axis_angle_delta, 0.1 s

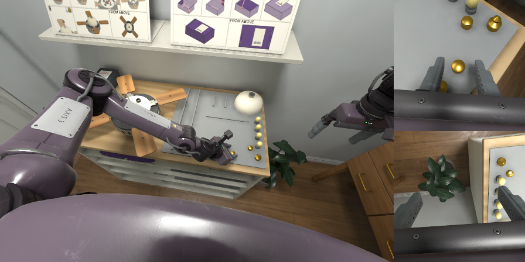R 434 -359 1092, 0 0 -100, 0 100 0, 110. L 439 -89 877, 41 -59 -69, -82 -58 0, 42. Base. Head 10 57. Camera 124 11 1496, 53 10 -84, 18 -98 0

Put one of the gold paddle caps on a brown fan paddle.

right position: 0.0 0.0 0.0
left position: 0.6 -0.9 -1.9; rotation: -0.83 -0.51 -0.25 0.1
base: 0.0 0.0 0.0
